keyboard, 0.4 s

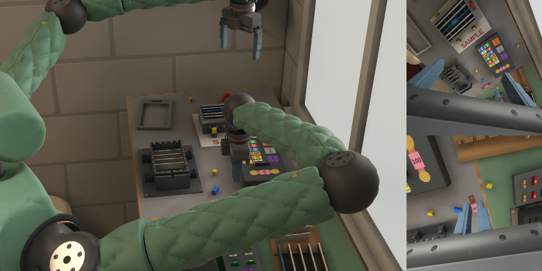R 100 1020 1403, 0 100 0, 10 0 -99, 12. L 115 786 1716, 0 100 0, 75 0 -66, 110. Base. Camera 1127, 0 54 84, 100 -1 0

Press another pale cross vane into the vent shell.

R> d83 s66 e2
